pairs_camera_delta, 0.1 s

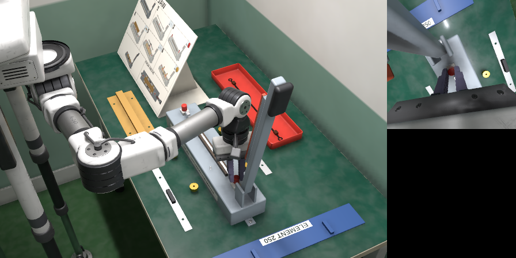R 114 125 1252, 7 84 53, -98 15 -11, 16. Base. Camera 1055, -3 -73 -69

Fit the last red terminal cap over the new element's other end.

position x=+0 y=+7 z=+7 grip=-7
